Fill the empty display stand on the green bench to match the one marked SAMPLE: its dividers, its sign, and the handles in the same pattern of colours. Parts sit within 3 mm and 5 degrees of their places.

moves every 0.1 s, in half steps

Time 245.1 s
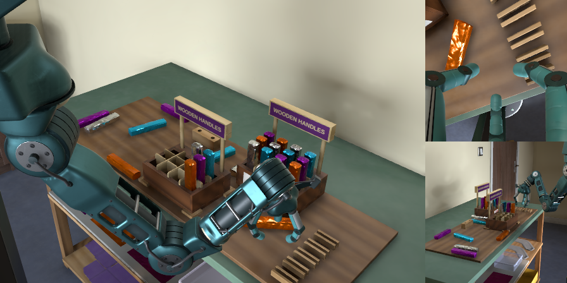C532 R541682445510599511478513403056t500464652i531518652m468519653e483672420

B500500435
B500500431
B500500427
B500500423
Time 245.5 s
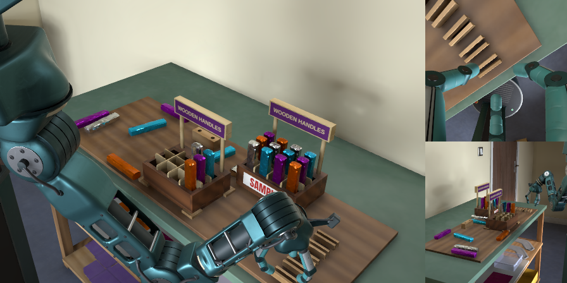C532 R544682417512599509459513410056t500464652i531518652m468519653e481672405

R500500498 B500500420
B500500418
B500500417
B500500417
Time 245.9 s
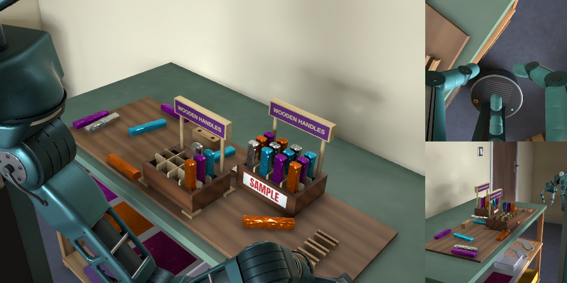C532 R540682383514599506438513423056t500464652i531518652m468519653e476672388

B500500417
B500500418
B500500420
B500500423
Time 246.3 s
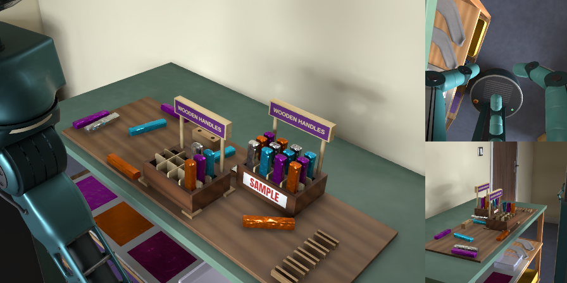C532 R527682353515599502421513440056t500464652i531518652m468519653e467672372

B500500426
B500500431
B500500436
B500500442
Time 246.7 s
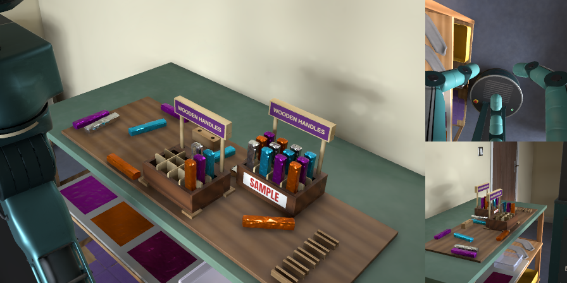C532 R511682329515599499410513458056t500464652i531518652m468519653e456672361

R500500502 B500500448
B500500454
R502500502 B500500461
B500500469
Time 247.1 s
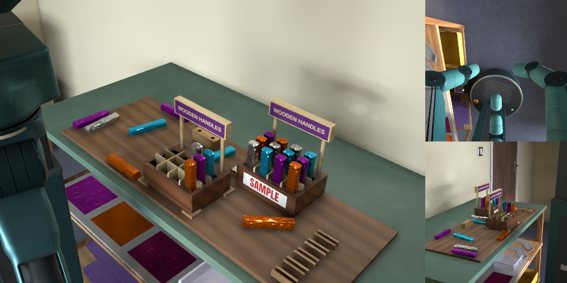C532 R499682317515599497405513470056t500464652i531518652m468519653e447672355

B500500477
B500500484
R502498502
B498500501
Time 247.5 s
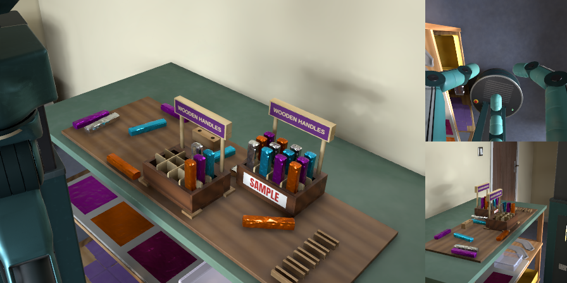C532 R492682311515599496404513477056t500464652i531518652m468519653e444672353

B492500510
B485500519
B477499529
R498498504500498500500 B470499537
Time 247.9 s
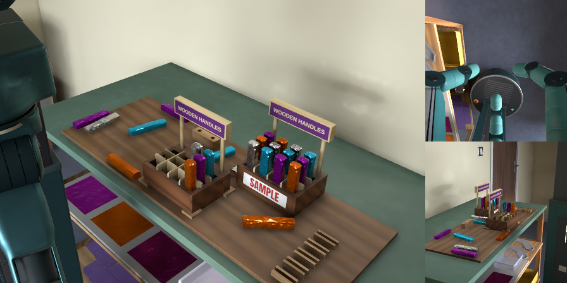C532 R495682321515599497405513472056t500464652i531518652m468519653e444671360

R500498504 B464499544
B458498551
B452497559
B447497564
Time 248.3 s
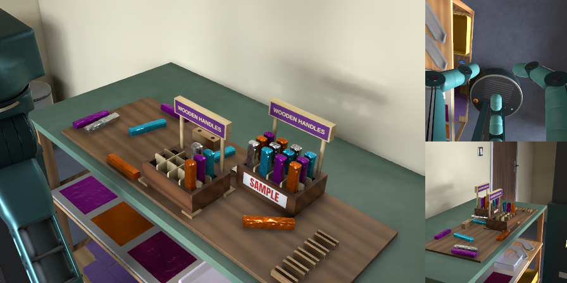C532 R498682350515599499411513457056t500464652i531518652m468519653e443671381

R498498504 B443496568
B439496574
B437495576
B435495578
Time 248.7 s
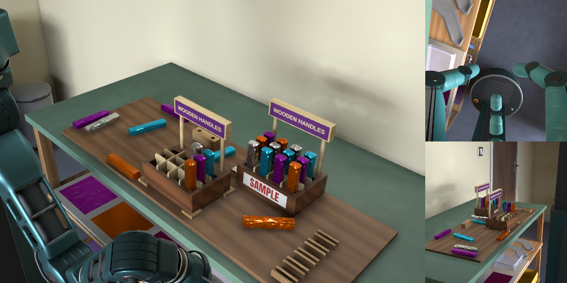C532 R495682392515599502423513438056t500464652i531518652m468519653e434671410

B434495580
B433495580
B433495581
B434495579
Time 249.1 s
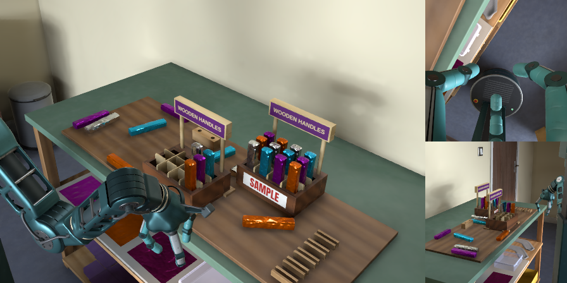C532 R481682437514599506440513421056t500464652i531518652m468519653e417671439

B437495577
B440495573
B443496568
B447496562
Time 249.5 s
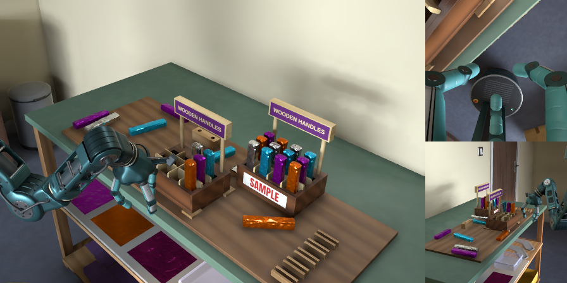C532 R458682474512599509460513409056t500464652i531518652m468519653e396671461

B452497557
B458497550
B463498543
R504502498 B470498535
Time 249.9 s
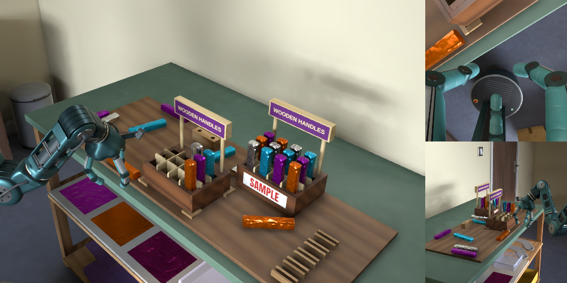C532 R437682496511599511475513404056t500464652i531518652m468519653e378671474

B477498527
R502500498 B484499518
B491499509
R504502498 B499499506
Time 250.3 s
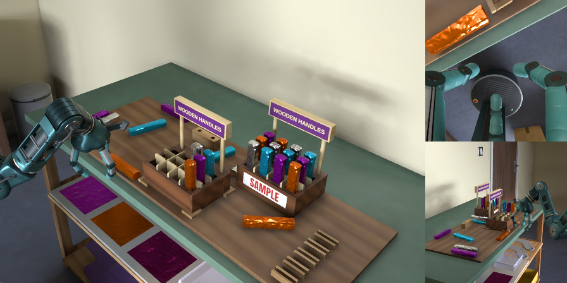C532 R428681503510599511480513403056t500464652i531518652m468519653e370671477

B506499512
B513499525
B519500540
R500502504 B525500554
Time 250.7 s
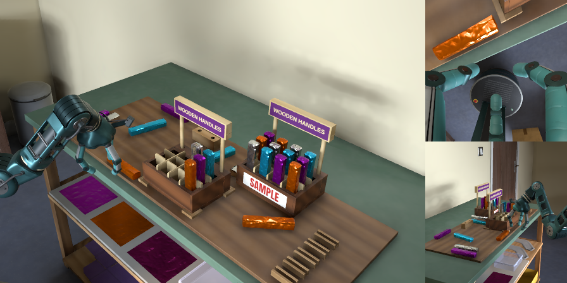C532 R431682510509599512485513402056t500464652i531518652m468519653e375671482

B530501564
B535502573
B538503579
R500500504 B541503582
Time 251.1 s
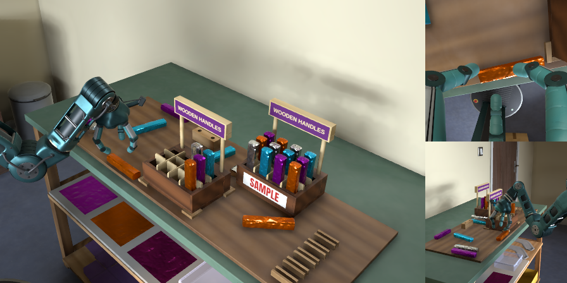C532 R436682533507599513501513401056t500464652i531518652m468519653e386671499

B542503584
B542504584
B541504582
B539504576
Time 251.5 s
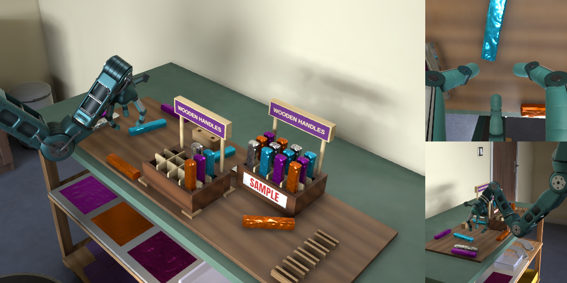C532 R435682572503599515527513405056t500464652i531518652m468519653e395671523

B535503568
R500500498 B531503559
B525503548
B519502536
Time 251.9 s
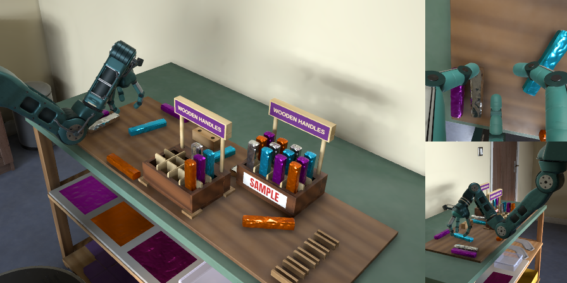C532 R430682595501599515542513410056t500464652i531518652m468519653e398671542

B513502522
R500498496 B507502509
R502498496
hold
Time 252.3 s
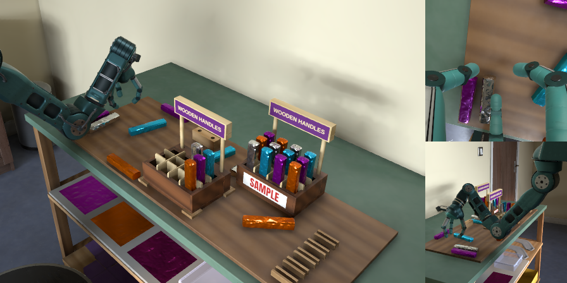C532 R427682603500599515547513413056t500464652i531518652m468519653e399671546

hold
hold
hold
R523494489506502497500 B500500500
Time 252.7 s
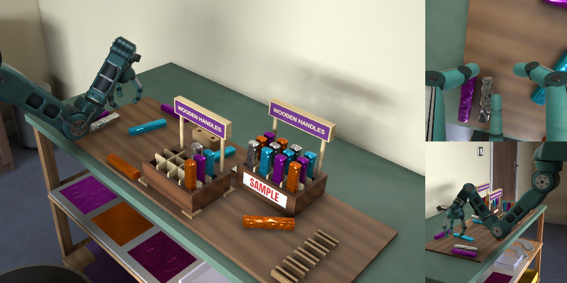C532 R427682603500599515547513413056t500464652i531518652m468519653e399671546

R548486477511506495500
R568480464515508494500
R582474457515508492500
R595470451513506489500
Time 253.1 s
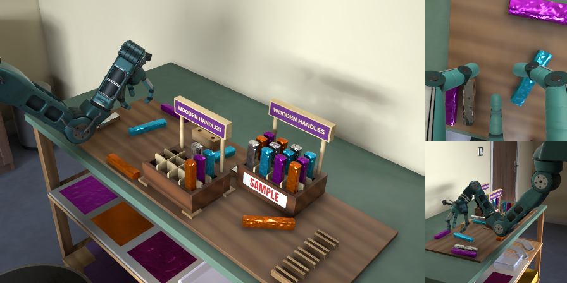C532 R441678596506597525543520412056t500464652i531518652m468519653e405670540

R603466446511506487500
R604464442508506485500
R604462438508504485500
R602462436506502485500
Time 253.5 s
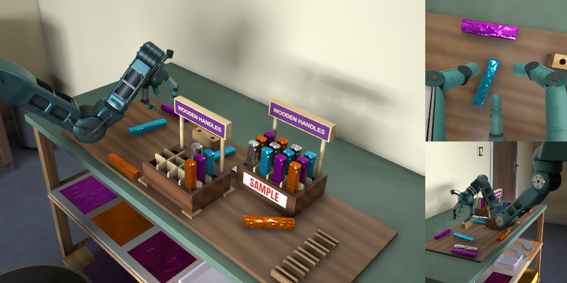C532 R464670584516593531543522412056t500464652i531518652m468519653e416664533

R602460436506504483500
R599458435504504483500
R595458433502504484500
R593456429498504484500
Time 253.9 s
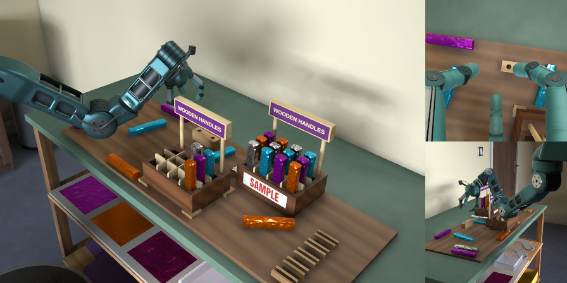C532 R486661569528590534543520412056t500464652i531518652m468519653e427655524

R590454427496504484500
R586452426496504484500
R584452420494504483500
R579452415494500481500
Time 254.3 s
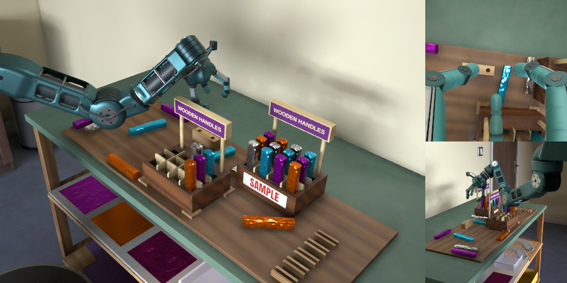C532 R505651553539587530543512410056t500464652i531518652m468519653e436641516

R573454411494498481500
R568458406496496478500
R563460400495496476500
R561468397492502479500
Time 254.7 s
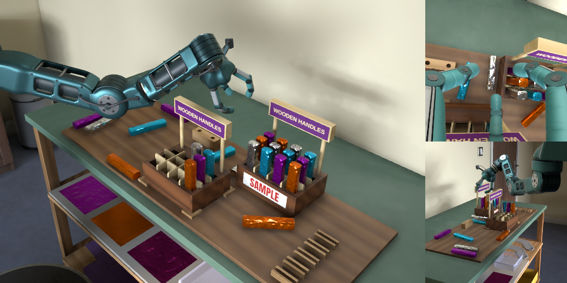C532 R520641532551581529546502411056t500464652i531518652m468519653e441626504

R559478395486512485500
R554494393479526492500
R546510392474536499500
R529536396480536504500
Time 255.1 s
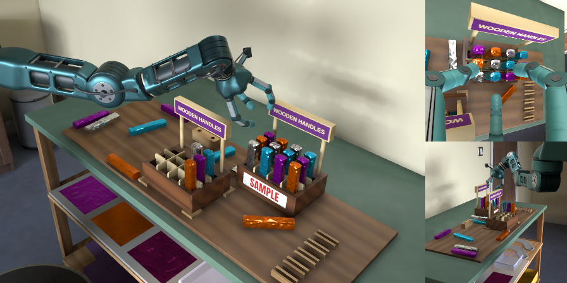C532 R532640508559580508531487406056t500464652i531518652m468519653e443614496

R511560400489532507500
R496584408497520506500
R485596417502510504500
R478602428502498496500
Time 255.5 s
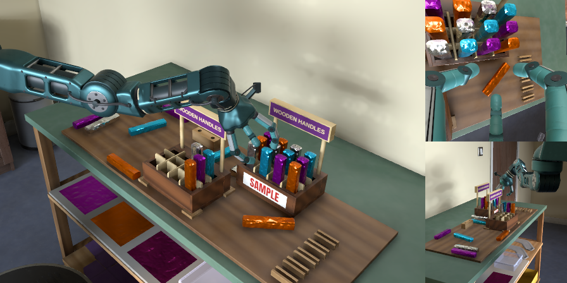C532 R532656487555583497517485403056t500464652i531518652m468519653e440619489

R475602434495490489500
R473594443486484485500
R473584453482480484500
R474568463480480482500
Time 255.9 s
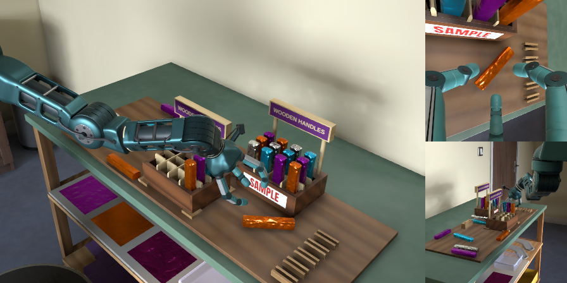C532 R527674476563578497524477406056t500464652i531518652m468519653e433637483

R475552475482482486500
R485528488489488491500
hold
hold
